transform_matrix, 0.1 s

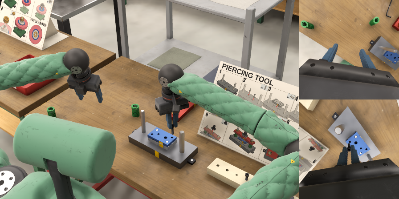R 679 74 120, 0 -1 -100, -80 60 -1, 12. L 603 383 182, 29 8 -95, 26 -97 0, 68. Camera -406 -551 1149, 67 45 -59, 52 -85 -4
right matrix: -0.601 -0.800 0.003 0.679 -0.800 0.601 -0.006 0.074 0.003 -0.006 -1.000 0.120; gripper: 0.012
left matrix: 0.922 0.259 0.289 0.603 0.246 -0.966 0.081 0.383 0.300 -0.003 -0.954 0.182; gripper: 0.068

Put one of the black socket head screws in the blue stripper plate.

right matrix: -0.603 -0.798 0.000 0.676 -0.798 0.603 -0.005 0.074 0.004 -0.003 -1.000 0.115; gripper: 0.000
